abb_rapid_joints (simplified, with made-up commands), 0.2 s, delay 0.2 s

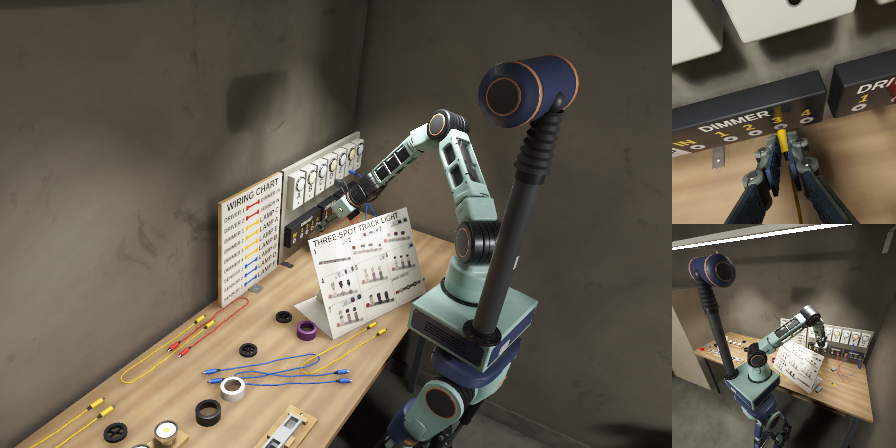R joints 38 54 23 96 63 7 -103, 681 -140 110, 59 15 -79, 24 -97 -1, 10. Torso joints 430. Base. Camera -408 1130 1036, 55 -69 -48, -74 -67 10
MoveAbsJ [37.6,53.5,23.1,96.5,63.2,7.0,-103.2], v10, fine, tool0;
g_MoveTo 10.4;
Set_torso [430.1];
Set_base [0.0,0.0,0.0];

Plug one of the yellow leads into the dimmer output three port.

MoveAbsJ [33.0,53.6,18.6,93.9,67.4,9.2,-104.2], v100, fine, tool0;
g_MoveTo 0.3;
Set_torso [431.0];
Set_base [0.2,-0.1,0.0];
